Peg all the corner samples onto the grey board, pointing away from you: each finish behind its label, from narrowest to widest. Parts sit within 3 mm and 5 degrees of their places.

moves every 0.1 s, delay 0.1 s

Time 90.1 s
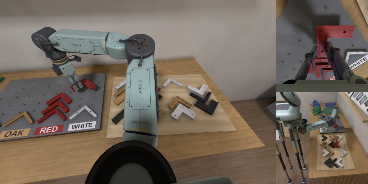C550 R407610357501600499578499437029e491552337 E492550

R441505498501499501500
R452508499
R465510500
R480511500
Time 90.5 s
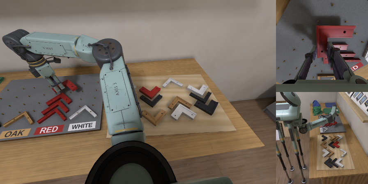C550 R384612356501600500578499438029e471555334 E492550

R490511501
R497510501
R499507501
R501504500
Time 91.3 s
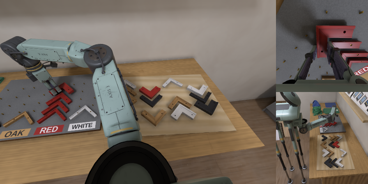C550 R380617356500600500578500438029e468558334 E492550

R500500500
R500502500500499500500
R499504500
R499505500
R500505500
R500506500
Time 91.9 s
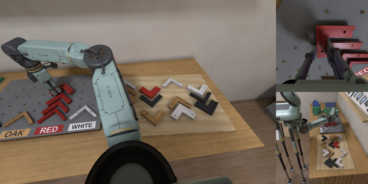C550 R380619356500600500579500438029e468559334 E492550

R500506500
R500505500
R500504500
R500503500
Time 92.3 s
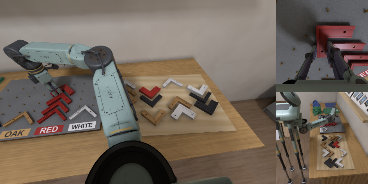C550 R380621356500600500579500439029e468560335 E492550

R500502500
hold
hold
R500500500
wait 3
R500500500500500500510
R500500500500500500504
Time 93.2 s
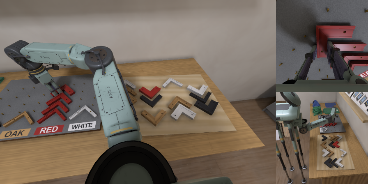C550 R380621356500600500579500438030e468560335 E492550

hold
hold
R500499500
R500497500
R500493500
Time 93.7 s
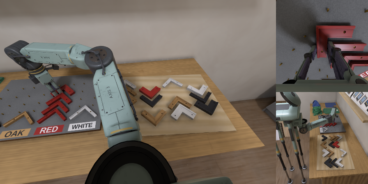C550 R380621356500600500579500438034e468560334 E492550

R500487500
R501483500500500500491
R503482500
R510483501
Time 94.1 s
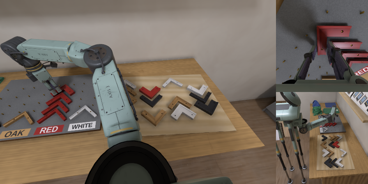C550 R380616356500600500579500438031e468557334 E492550

R521487503
R535492505
R548496507
R557499507499501500500
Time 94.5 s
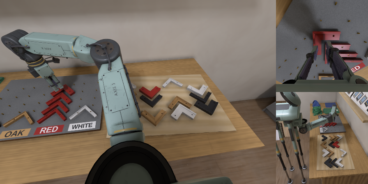C550 R391611358500600501579501439025e482553336 E492550

R563500508
R565500508499501499500
R566500509500501499500
R568500509
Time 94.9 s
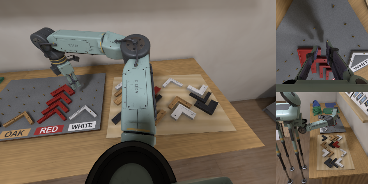C550 R417611361500600500578500437025e508550336 E492550

R567500508e558501488
R567500508499501499500
R565501509
R566500509
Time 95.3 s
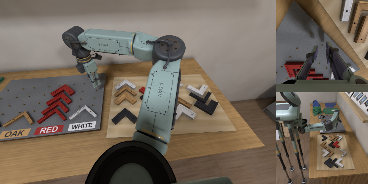C550 R445611364500600500577500437025e532551330 E492550

R566500509499501500500
R566500508
R565500508500501499500
R566500508500501499500e539506471
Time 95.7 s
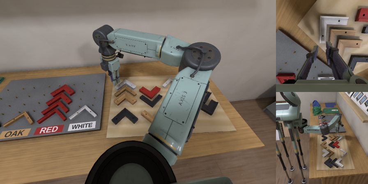C550 R472611368499600500577500436025e552551318 E492550

R565500509e534508472
R565501509e531507471
R566500509500501499500e528505471
R565500508
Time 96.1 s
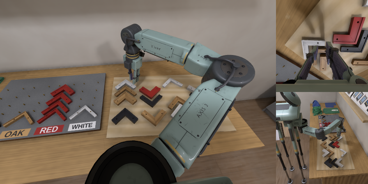C550 R500611371500600500576500435025e565555306 E492550

R567500508500501499500
R565501508500501500500
R561503508500501500500
R557507508
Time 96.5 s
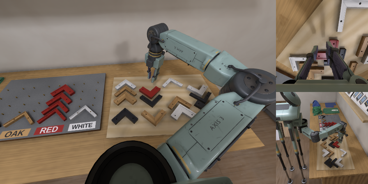C550 R527611375499600500575500434025e573557296 E492550

R544510506
R530512504
R517512502
R507511501
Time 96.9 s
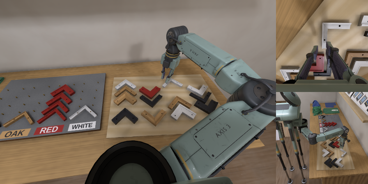C550 R544615377499600500575500434025e576560292 E492550

R502510501
R500507501
R500504500
hold
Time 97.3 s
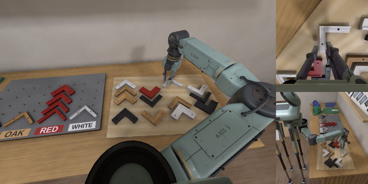C550 R545619377500600500575500434025e576562292 E492550

hold
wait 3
R499501500
hold
hold
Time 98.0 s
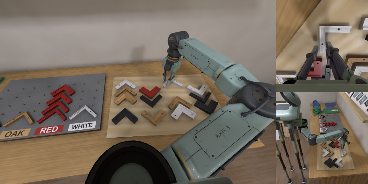C550 R545619377500600500575500434025e576562292 E492550

hold
R500502499500501500500
R499505498
R499509498
R499511499
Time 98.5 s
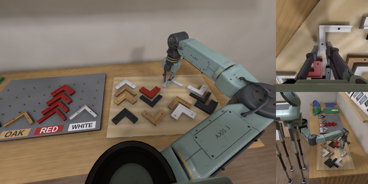C550 R544621377500600500574500433025e576562292 E492550

R500511500
R500509500
R500505500
R500503500500500500486
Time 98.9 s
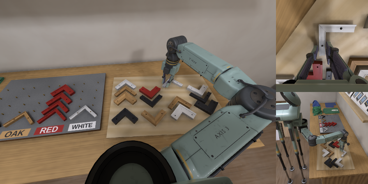C550 R544625376500600500574500433025e577564292 E492550

hold
hold
hold
hold
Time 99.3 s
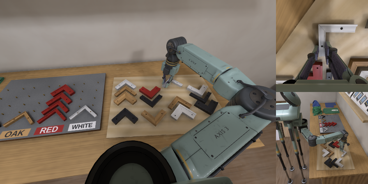C550 R544625376500600500574500433019e577564292 E492550

hold
R500499500
R500495500
R500490500
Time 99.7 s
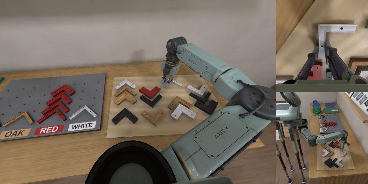C550 R544625376500600500574500433019e576564292 E492550

R500483500
R500478500
R498474499
R493475497
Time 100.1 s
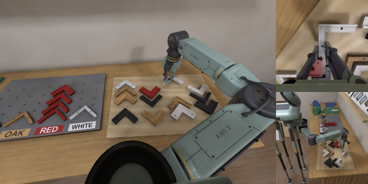C550 R544616376500600500574500433019e576560292 E492550

R482480494
R470487489e497493502
R454493484e496496505
R444498480500499500500
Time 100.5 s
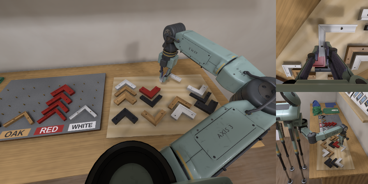C550 R533610372500600500574500433019e575556292 E492550

R436500477
R434500476499499500500
R434500476499499501500
R433500476
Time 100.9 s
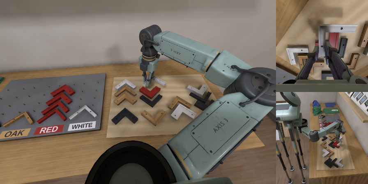C550 R506610362501600500575499434019e569552299 E492550

R433500475500499501500
R432500475e472493531
R432500476500498501500e468494533
R434500477e463493533
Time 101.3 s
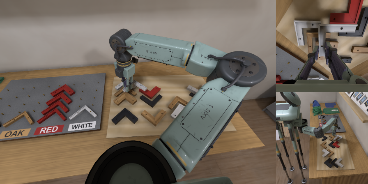C550 R478610352501600500577500436019e558549311 E492550

R434500476e458493533
R432500475500499500500e453506538
R432500475e448509537
R434501476499499501500e445503531
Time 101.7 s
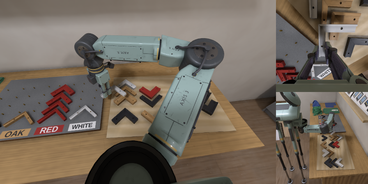C550 R450610342501600500577499437019e538549326 E492550

R437502477500499501500e444497523
R441504479500499501500
R452508483
R464510488
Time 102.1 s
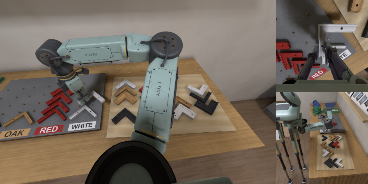C550 R426612333501600500578499438019e516548334 E492550

R479511493
R490511496
R497509499
R499507500500499500500
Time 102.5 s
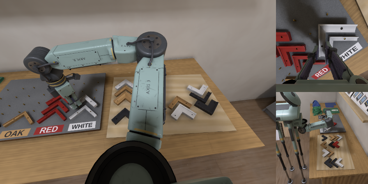C550 R420616331500600500578500438019e510549336 E492550

R500504501
R500502501
R500501500
hold
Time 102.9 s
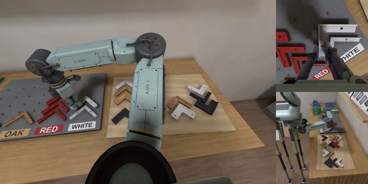C550 R419617331500600500579500438019e509550336 E492550

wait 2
R500501500
R500502500
R500504499
R500505499
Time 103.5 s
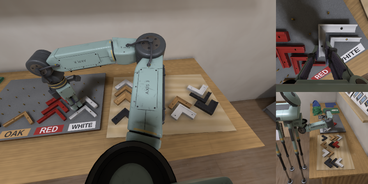C550 R419618331500600500579500438019e509550336 E492550

R500505500
R500505500
R500505500
R500505500
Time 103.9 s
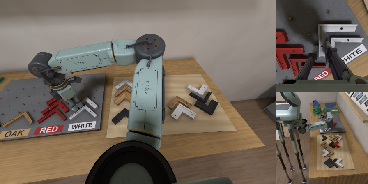C550 R419620331500600500579500438019e509551336 E492550

R500504500
R500504500
hold
hold
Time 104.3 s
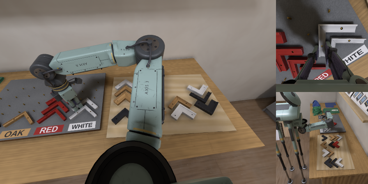C550 R419622331500600500579500438019e509552337 E492550

R500502500500500500510
R500502500500500500504
hold
hold
R500499500
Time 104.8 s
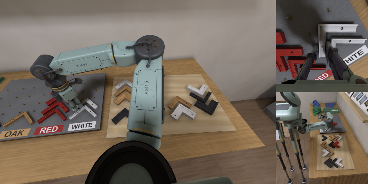C550 R419622331500600500579500438023e509552337 E492550

R500496500
R500492500
R500488500
R500484500500500500507
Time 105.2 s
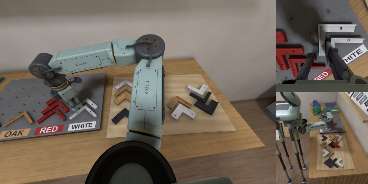C550 R419619331500600500579500438023e509551336 E492550

R502482502
R506483505
R513486511500501500500
R522490518
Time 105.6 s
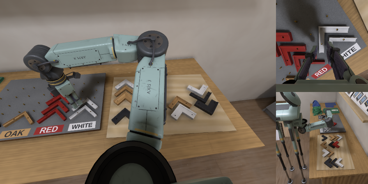C550 R422612333500600500578500438030e512547335 E492550

R532495527500501500500e532505495
R541498534500501500500
R546500538500502500500
R549501540500502500500
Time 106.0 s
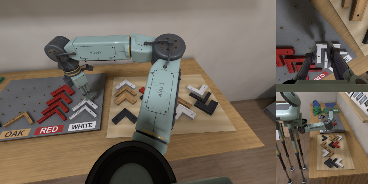C550 R438611346500600500577500437030e527550331 E492550

R549501540500502500500
R549501541
R548502539500502499500
R543505535
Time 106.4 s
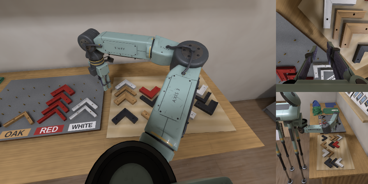C550 R458612363500600500576500435030e541553326 E492550

R536509529
R528512523501501500500e513511495
R517513514e508511498
R507512507
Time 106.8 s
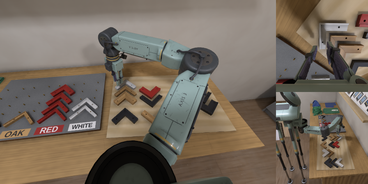C550 R470616372499600500575500434030e547557323 E492550

R502509503
R501507501
R500505499
hold
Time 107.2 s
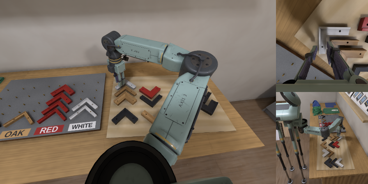C550 R471619373500600500575500434030e547558324 E492550

hold
hold
R499502499500501500500
R498505498
R498509498
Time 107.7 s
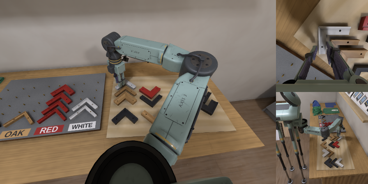C550 R470620372500600500574500433030e547559324 E492550

R499511499
R500511500
R500509500
R500506500
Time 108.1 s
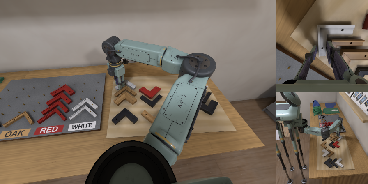C550 R470624372500600500574500433030e547560324 E492550

R500503500500500500486
hold
hold
hold
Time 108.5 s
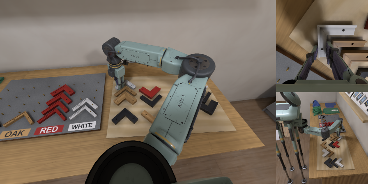C550 R470625372500600500574500433024e547561324 E492550

hold
hold
R500499500500500500490
R500495500
R500490500
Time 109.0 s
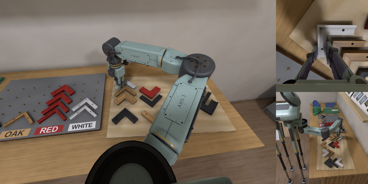C550 R470625372500600500574500433023e547560324 E492550

R500483500
R500477500
R498474499
R494476496
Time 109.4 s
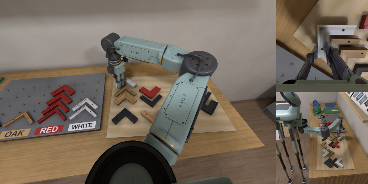C550 R470617372500600500574500433023e547556323 E492550

R484480491
R472486485499499500500
R458493478500498500500
R448498473500498500500
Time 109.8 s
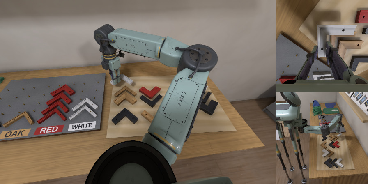C550 R462610368500600500575500433023e540552326 E492550

R442500470500498500500e462498518
R439500468500497500500
R440502468500497500500
R445505471
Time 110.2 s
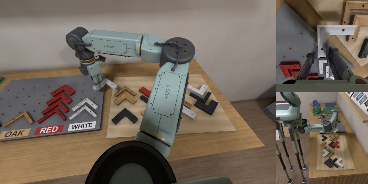C550 R438610355501600500577500436023e523550333 E492550

R454508476499499501500
R465511481500498501500
R479512489
R489511494
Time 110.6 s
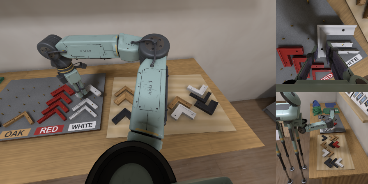C550 R420614345500600500579500438023e509551336 E492550

R497509499
R499507500
R500504500
hold
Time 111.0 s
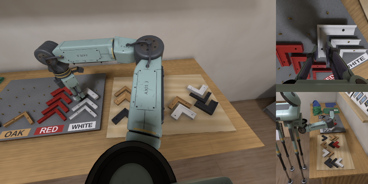C550 R418617345500600500579500438023e509552337 E492550

hold
hold
R501501500
R500503500
R500505500
